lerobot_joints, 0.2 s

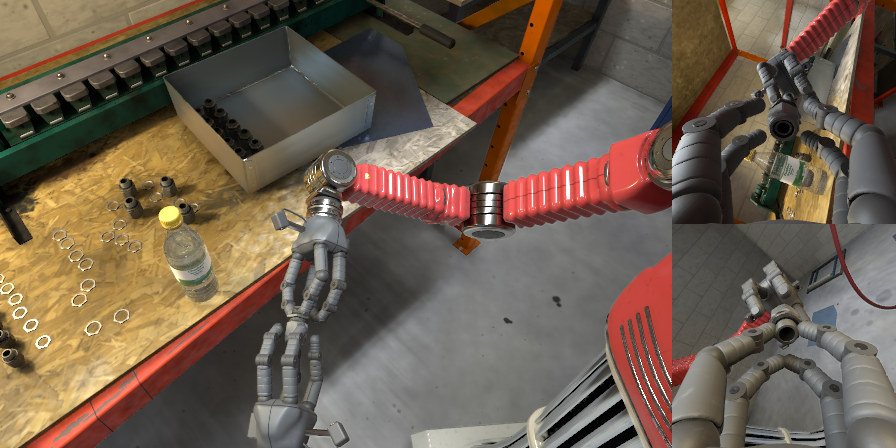R joints 30 25 -3 90 -82 84 -101, 554 -165 164, 19 95 -23, 60 -30 -74, 18, tips 19 -13 146, 18 20 147, -18 5 146, -18 -5 146. L joints 47 -9 -9 46 -81 87 109, 577 -122 165, -17 -97 17, -31 -11 -94, 36, tips 18 26 147, 18 -26 147, -18 -26 147, -18 26 147. Torso joints 548. Camera 532 183 816, -3 -62 -79, -100 7 -1
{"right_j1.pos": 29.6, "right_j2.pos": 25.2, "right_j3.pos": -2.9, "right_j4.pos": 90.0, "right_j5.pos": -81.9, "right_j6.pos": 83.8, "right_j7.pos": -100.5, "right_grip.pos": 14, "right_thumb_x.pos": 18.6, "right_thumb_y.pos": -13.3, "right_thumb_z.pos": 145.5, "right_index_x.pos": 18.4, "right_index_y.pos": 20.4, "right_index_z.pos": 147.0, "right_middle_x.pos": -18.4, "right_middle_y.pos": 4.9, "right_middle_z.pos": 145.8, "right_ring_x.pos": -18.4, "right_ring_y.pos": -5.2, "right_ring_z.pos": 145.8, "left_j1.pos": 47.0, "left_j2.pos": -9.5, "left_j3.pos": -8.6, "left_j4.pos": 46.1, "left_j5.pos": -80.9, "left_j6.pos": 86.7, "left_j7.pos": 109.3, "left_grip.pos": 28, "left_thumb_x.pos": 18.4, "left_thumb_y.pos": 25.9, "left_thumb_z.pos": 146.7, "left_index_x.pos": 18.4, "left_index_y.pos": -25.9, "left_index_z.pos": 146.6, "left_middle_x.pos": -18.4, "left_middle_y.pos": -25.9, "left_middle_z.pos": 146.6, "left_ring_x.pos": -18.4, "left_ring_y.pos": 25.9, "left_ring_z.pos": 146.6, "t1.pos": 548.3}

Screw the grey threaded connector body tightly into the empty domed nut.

{"right_j1.pos": 29.7, "right_j2.pos": 25.3, "right_j3.pos": -2.9, "right_j4.pos": 89.8, "right_j5.pos": -81.8, "right_j6.pos": 83.9, "right_j7.pos": -100.4, "right_grip.pos": 2, "right_thumb_x.pos": 18.9, "right_thumb_y.pos": 3.0, "right_thumb_z.pos": 137.8, "right_index_x.pos": 18.4, "right_index_y.pos": -6.2, "right_index_z.pos": 135.5, "right_middle_x.pos": -18.4, "right_middle_y.pos": -18.9, "right_middle_z.pos": 131.8, "right_ring_x.pos": -18.4, "right_ring_y.pos": 18.8, "right_ring_z.pos": 131.8, "left_j1.pos": 47.4, "left_j2.pos": -9.9, "left_j3.pos": -8.8, "left_j4.pos": 45.3, "left_j5.pos": -80.7, "left_j6.pos": 86.5, "left_j7.pos": 110.9, "left_grip.pos": 28, "left_thumb_x.pos": 18.4, "left_thumb_y.pos": 25.9, "left_thumb_z.pos": 146.8, "left_index_x.pos": 18.4, "left_index_y.pos": -25.8, "left_index_z.pos": 146.9, "left_middle_x.pos": -18.4, "left_middle_y.pos": -25.8, "left_middle_z.pos": 146.9, "left_ring_x.pos": -18.4, "left_ring_y.pos": 25.8, "left_ring_z.pos": 146.9, "t1.pos": 548.2}
